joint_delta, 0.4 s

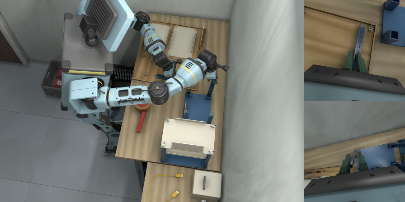R joints 110 9 -88 46 -103 82 51, 694 -129 232, 33 -7 -94, -23 -97 -1, 22. L joints 74 23 -81 102 -146 76 62, 510 29 27, 50 -16 -85, -30 -96 0, 13. Torso joints 485. Base. Camera 298 -1035 1778, 2 46 -89, 100 -8 -2

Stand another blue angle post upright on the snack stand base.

R498498500496501500498524 L498500499499498498500487 B500500500
